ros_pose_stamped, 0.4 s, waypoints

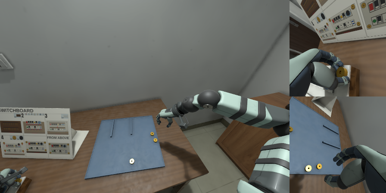R 446 -214 970, -1 0 -100, 70 71 0, 35, tips 13 15 104, 20 63 105, 5 63 105, -9 34 56. L 411 503 844, -1 -1 -100, -76 -64 1, 24, tips 12 -21 105, 20 -59 105, 5 -58 105, -9 -34 55. Base. Camera 137 -22 1410, 78 -21 -59, -26 -97 0
right_pose: {position: {x: 0.4457, y: -0.2141, z: 0.9701}, orientation: {x: -0.379, y: -0.925, z: 0.000, w: 0.004}}
right_gripper: {position: 0.0354}
right_thumb: {thumb_x: 0.0128, thumb_y: 0.0154, thumb_z: 0.1041}
right_index: {index_x: 0.0196, index_y: 0.0635, index_z: 0.1051}
right_middle: {middle_x: 0.0049, middle_y: 0.0633, middle_z: 0.1054}
right_ring: {ring_x: -0.0085, ring_y: 0.0336, ring_z: 0.0559}
left_pose: {position: {x: 0.4113, y: 0.5026, z: 0.8437}, orientation: {x: 0.907, y: -0.422, z: -0.001, w: 0.006}}
left_gripper: {position: 0.0244}
left_thumb: {thumb_x: 0.0125, thumb_y: -0.0213, thumb_z: 0.1047}
left_index: {index_x: 0.0198, index_y: -0.0588, index_z: 0.1051}
left_middle: {middle_x: 0.0054, middle_y: -0.0577, middle_z: 0.1052}
left_ring: {ring_x: -0.0088, ring_y: -0.0339, ring_z: 0.0551}
base: {forward: 0.0000, left: 0.0000, turn_left: 0.000}

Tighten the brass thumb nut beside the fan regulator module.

right_pose: {position: {x: 0.4457, y: -0.2143, z: 0.9703}, orientation: {x: -0.379, y: -0.925, z: -0.001, w: 0.004}}
right_gripper: {position: 0.0355}
right_thumb: {thumb_x: 0.0129, thumb_y: 0.0157, thumb_z: 0.1045}
right_index: {index_x: 0.0196, index_y: 0.0632, index_z: 0.1055}
right_middle: {middle_x: 0.0050, middle_y: 0.0636, middle_z: 0.1053}
right_ring: {ring_x: -0.0086, ring_y: 0.0338, ring_z: 0.0543}
left_pose: {position: {x: 0.4115, y: 0.5028, z: 0.8435}, orientation: {x: 0.947, y: -0.322, z: 0.002, w: 0.001}}
left_gripper: {position: 0.0159}
left_thumb: {thumb_x: 0.0124, thumb_y: -0.0252, thumb_z: 0.1043}
left_index: {index_x: 0.0198, index_y: -0.0527, index_z: 0.1051}
left_middle: {middle_x: 0.0054, middle_y: -0.0567, middle_z: 0.1051}
left_ring: {ring_x: -0.0088, ring_y: -0.0340, ring_z: 0.0543}
base: {forward: -0.0001, left: -0.0003, turn_left: 0.000}
